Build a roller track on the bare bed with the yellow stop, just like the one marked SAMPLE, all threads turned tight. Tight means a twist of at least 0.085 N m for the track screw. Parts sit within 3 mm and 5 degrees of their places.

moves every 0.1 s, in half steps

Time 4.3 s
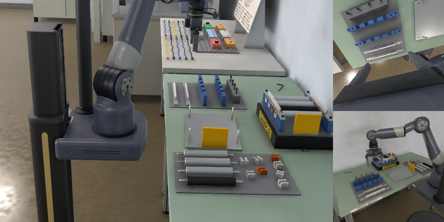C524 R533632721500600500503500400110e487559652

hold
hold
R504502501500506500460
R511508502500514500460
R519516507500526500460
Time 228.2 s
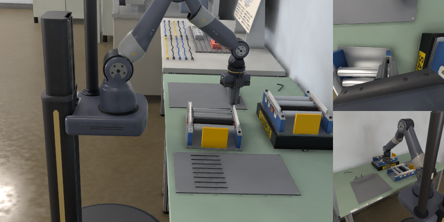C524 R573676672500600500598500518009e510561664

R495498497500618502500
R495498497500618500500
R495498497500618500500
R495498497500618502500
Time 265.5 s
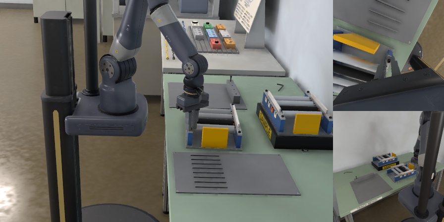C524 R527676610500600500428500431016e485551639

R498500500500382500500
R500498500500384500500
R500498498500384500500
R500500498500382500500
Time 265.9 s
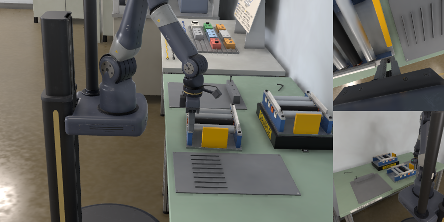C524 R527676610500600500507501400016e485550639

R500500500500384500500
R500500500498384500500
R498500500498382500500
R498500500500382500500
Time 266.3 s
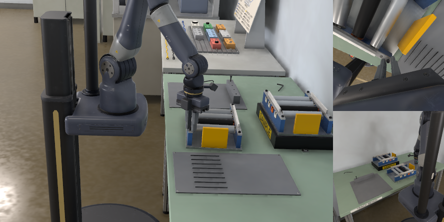C524 R527676610499600500581501441016e485551639

R500498500500382500500
R500498500500382500500
R498500500500384500500
R498500500500386500500
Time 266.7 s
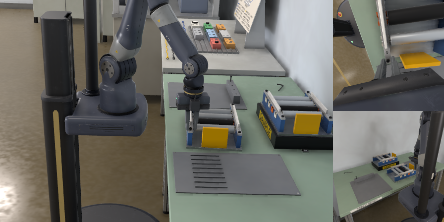C524 R527676610499600501597501525016e485551639

R500500500500400500500
R500500500500420500485
R500500500500454500500
hold
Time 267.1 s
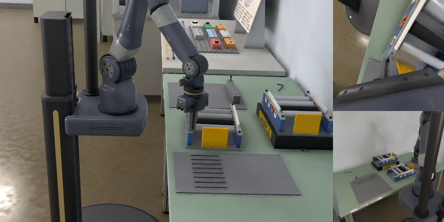C524 R527676609499600501574501567009e485551639

hold
hold
hold
R500500500500532498500
R500500500500566498500
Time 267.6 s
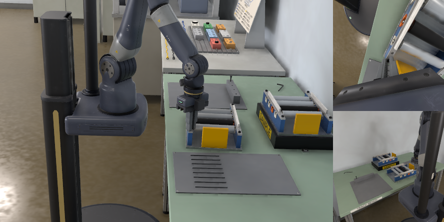C524 R527676609499600500580501560009e485551639

R500500502500592500500
R500500502500608500500
R500500502500616500500
R502500502502616500500
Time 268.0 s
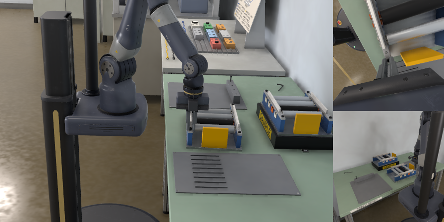C524 R527676609499600500599501488009e485551639

R502500502502618500500
R502500502500616500500
R502500502500618500500
R502500502500618498500
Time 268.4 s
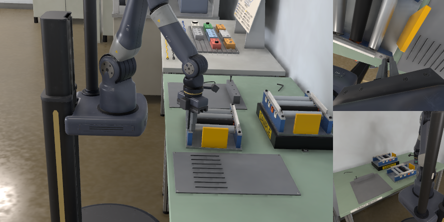C524 R527676610499600500555501416009e485551639

R502500500500618498500
R502500500500616500500
R504500499500616500500
R504500499500620498500
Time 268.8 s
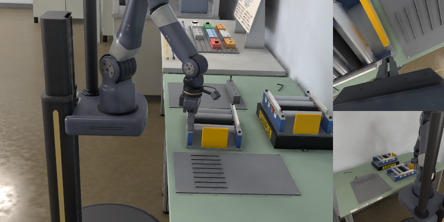C524 R527676610498600500470500405009e485551639

R504500499500618498500
R504500499500618498500
R502500500500618498500
R502500500500618498500
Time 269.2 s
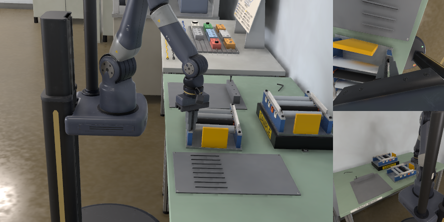C524 R527676610499600500408499462009e485551639

R502500498500618500500
R502500498500616500500
R502500498498616500500
R502500498498616500500
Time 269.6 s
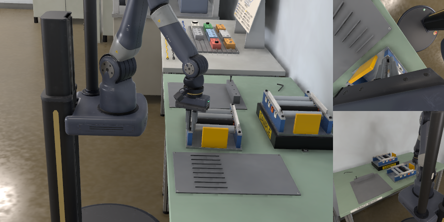C524 R527676610498600501412498547009e485551639

R502500498500616498500
R500500498500618498500
R500500500500618500500
R500500500498614500500
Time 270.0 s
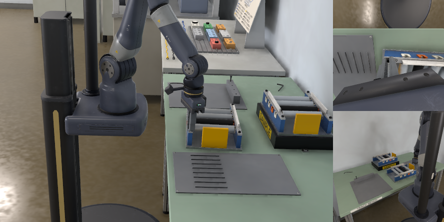C524 R527676610499600501479499598008e485551639

R500500500498602500500
R500500500500576500510
R500500500500514500507
R500500500500452500500
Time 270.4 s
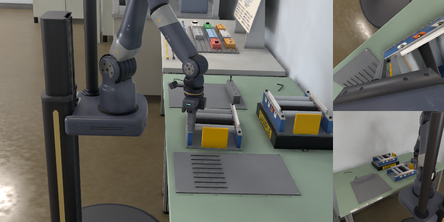C524 R527676610499600500527500596017e485551639

R500500500500412500500
R498500500500392500500
R498498500500386500500
R500498500500384500500
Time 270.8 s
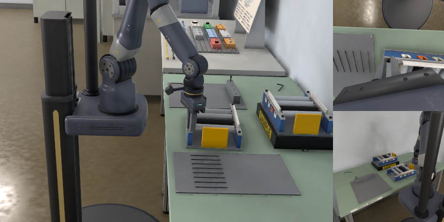C524 R527676610499600500455499589015e485551639

R500500500500382500500
R500500500500382500500
R498500500500382500500
R500498500500384500500
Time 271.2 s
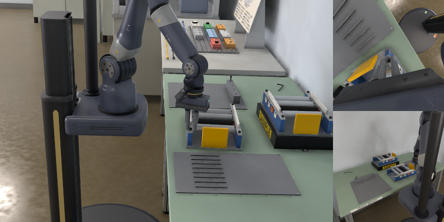C524 R527676610499600500402499522015e485551639

R500500500500384500500
R500500500500382500500
R498500500500382500500
R498498500500384500500
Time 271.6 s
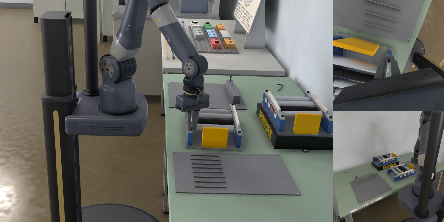C524 R527676610500600500421500439015e485551639

R500500500500384500500
R500500500500382500500
R500500500500384500500
R500498498500382500500
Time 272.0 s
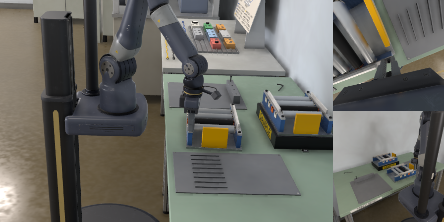C524 R527676610500600501496501400015e485551639

R500500498498384500500
R498500500498382500500
R498500502500384500500
R500498500500382500500
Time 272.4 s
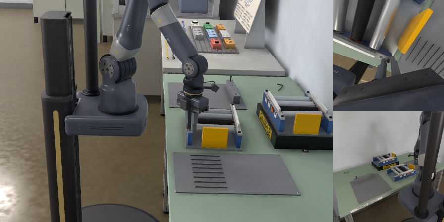C524 R527676610499600500574501433015e485551639

R500498500500384500500
R500500500500384500500
R500500500500382500500
R498500500500386500500
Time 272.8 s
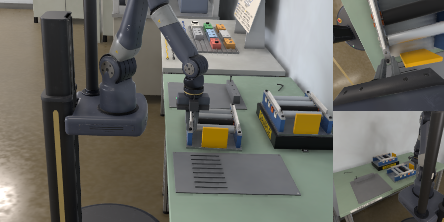C524 R527676610499600501599501514015e485551639

R498500500500400500500
R500500500500422500485
R500498500500454500500
hold
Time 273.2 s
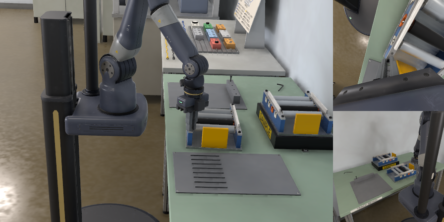C524 R527676609499600501575501566010e485551639

hold
hold
hold
R500498500500532498500
R500498500500566498500
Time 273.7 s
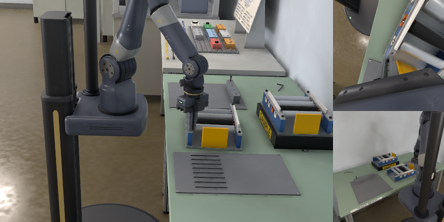C524 R527676609499600500580501560009e485551639

R500498500500592500500
R500498502500608500500
R500498502500616500500
R502498502500618500500
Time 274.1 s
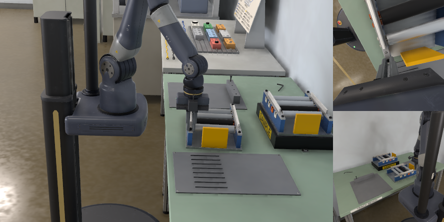C524 R527676609499600500599501488009e485551639

R502498502500618500500
R502500502500618500500
R502500502500618498500
R502500502500618498500
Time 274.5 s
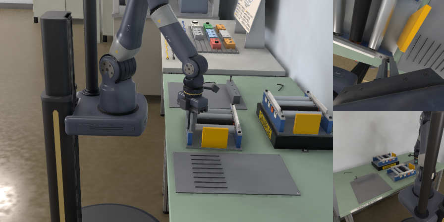C524 R527676610499600500554501416009e485551639

R502500500500616498500
R502500500500616498500
R502500500500618498500
R504500499500618498500
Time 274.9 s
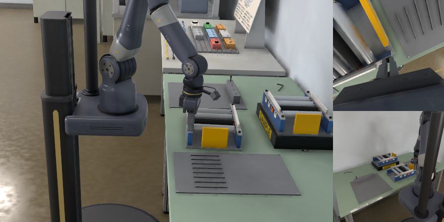C524 R527676610499600500470500405009e485551639

R504500499500616500500
R502500500500618500500
R502500500500618498500
R502500498500618498500
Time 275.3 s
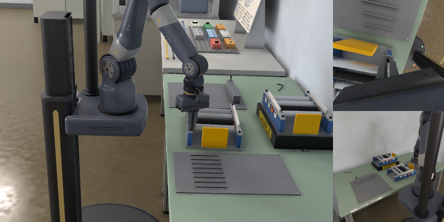C524 R527676610498600500408499462009e485551639

R502500498500618498500
R502500498500618500500
R502500498500618500500
R502500498498616500500
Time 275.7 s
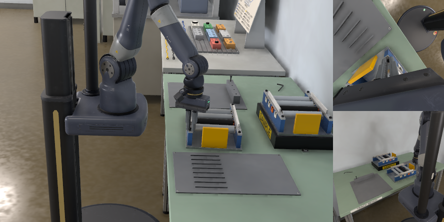C524 R527676610499600501412498547009e486551639

R502500498498618500500
R500500498498618498500
R500500500500616498500
R500500500500614500500
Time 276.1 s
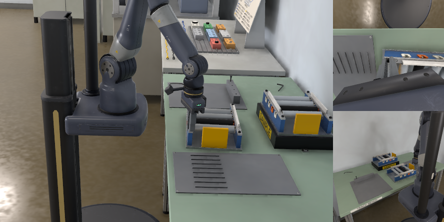C524 R527677610499600500479499598009e485551639

R500500500500600500500
R500500500500576500510
R500500500500516500507
R500500500500454500500
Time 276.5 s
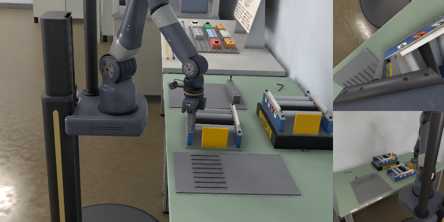C524 R527677610499600501528500596017e486551638

R500498500500410500500
R500498500500390500500
R498498500500384500500
R498498500500384500500
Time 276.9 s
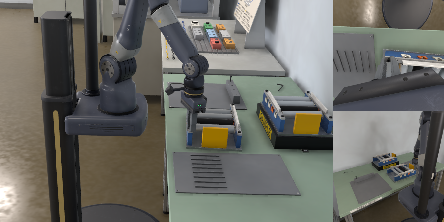C524 R527676610499600500455499589016e485551639

R500498500500382500500
R500500500500382500500
R500500500500384500500
R498500500500382500500
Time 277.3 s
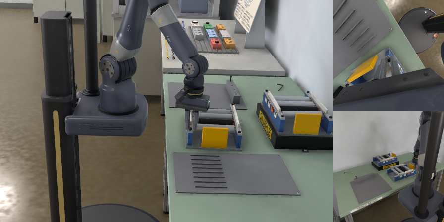C524 R527676610499600500403499522016e485551639

R498498500500382500500
R500498500500384500500
R500500500500382500500
R500500500500382500500
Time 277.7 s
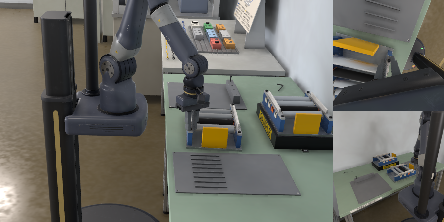C524 R527676610499600500421499439016e485551639

R498500500500384500500
R500500500500384500500
R500500500500382500500
R500500500500382500500
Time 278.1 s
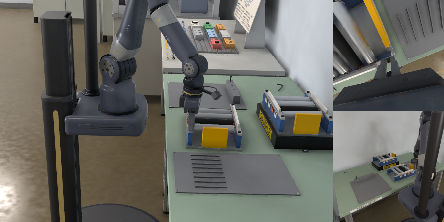C524 R527676610500600500496500400016e485551639

R498498498500384500500
R498498498500382500500
R500500500500382500500
R500500500498384500500
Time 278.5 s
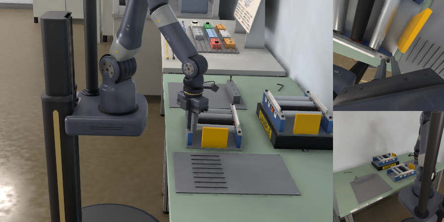C524 R527676610499600501574501433016e485551639

R500500500498382500500
R498500500500384500500
R500500500500382500500
R500498500500386500500
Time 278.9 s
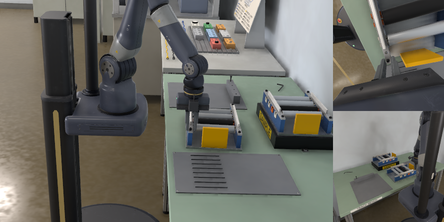C524 R527676610499600500599501514016e485551639

R500498500500400500500
R498500500500420500484
R498500500500452500500
hold
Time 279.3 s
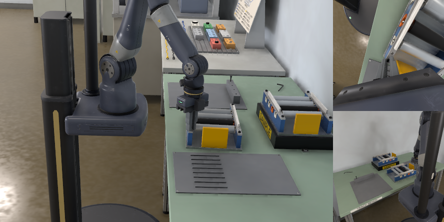C524 R527676609499600500575501566009e485551639

hold
hold
hold
R500500500500532500500
R500500500500566500500
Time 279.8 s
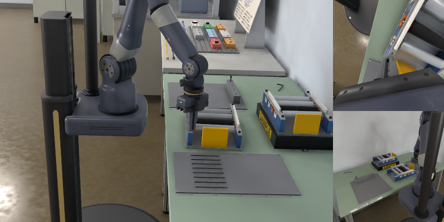C524 R527676609499600500580501560008e485551639

R500500500500592500500
R500500502500608500500
R502500502500616500500
R502500502500618498500
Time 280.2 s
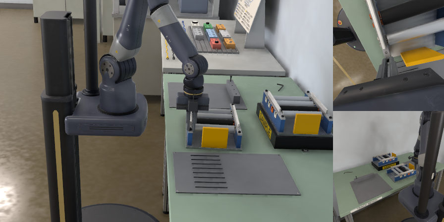C524 R527676609499600500599501488008e485551639

R502500502500618498500
R502500502500616500500
R502500502502616500500
R502500500500616498500
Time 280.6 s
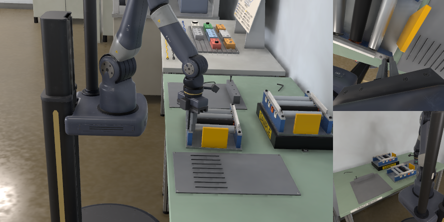C524 R527676610499600500554501416008e485551639

R502500500500618498500
R502500500500618498500
R502500500500618500500
R502500500500618500500
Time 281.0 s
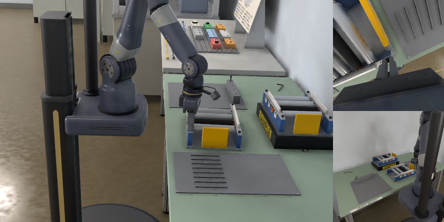C524 R527676610499600500470500405008e485551639

R502500500500616498500
R502500500500616498500
R502500500500618498500
R502500500500618500500
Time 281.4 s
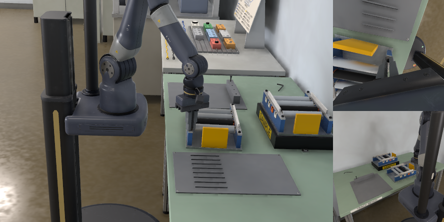C524 R527676610499600500408499462008e485551639

R502500500500618500500
R502500498500616500500
R502500498500618498500
R502500498498616498500
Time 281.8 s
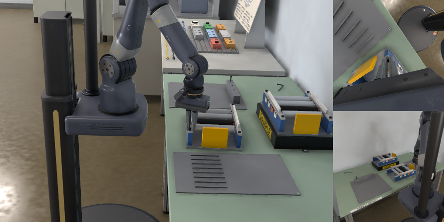C524 R527676610499600501411499546008e485551639

R502500498498618500500
R500500498500618500500
R500500500500616500500
R500500500500614500500
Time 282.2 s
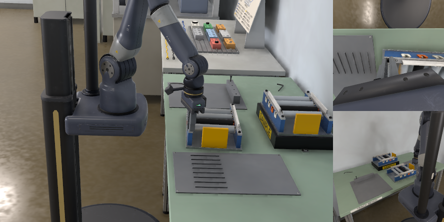C524 R527676610499600501479499598008e486551639

R500500500500600500500
R500500500500574500510
R500500500500514500507
R500500500500454500500
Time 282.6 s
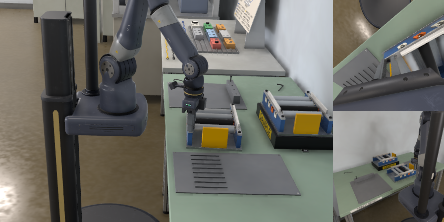C524 R527677610499600501527499596015e486551638

R500498500500412500500
R500496500500392500500
R500496500500384498500
R498496500500382498500
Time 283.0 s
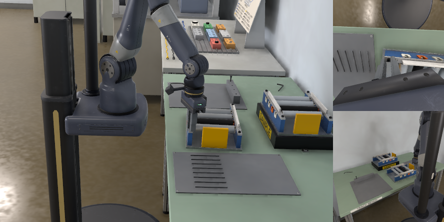C524 R527676610499600500455499589015e485551639

R498496500500382500500
R500498500500382500500
R500500500500382500500
R498500500500382500500
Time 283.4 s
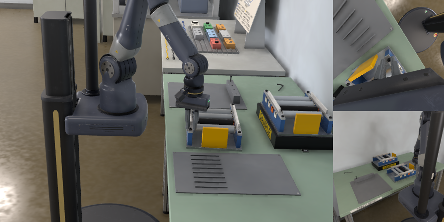C524 R527676610499600500403499523015e485550639

R498500500500382500500
R500500500500382500500
R500500500500382500500
R500500500500382500500
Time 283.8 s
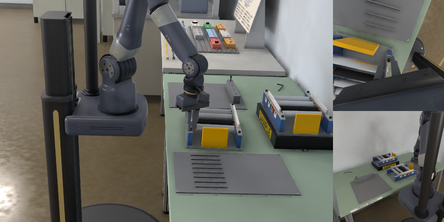C524 R527676610499600500421500439015e485550639

R500498500500384500500
R500498500500382500500
R500500500500382500500
R498500498500384500500
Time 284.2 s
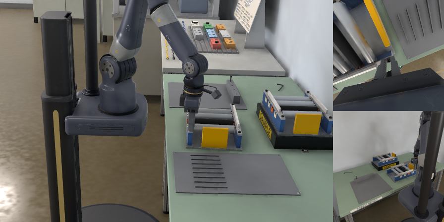C524 R527676610499600500496500400015e485551639

R498500498500382500500
R500500500500382500500
R500500500500384500500
R500498500500382500500
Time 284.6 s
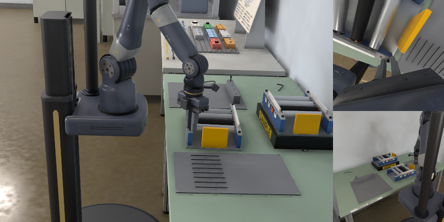C524 R527676610499600501574501433015e485551639

R498498500500382498500
R500500500500382498500
R500500500500382500500
R500500500500386500500
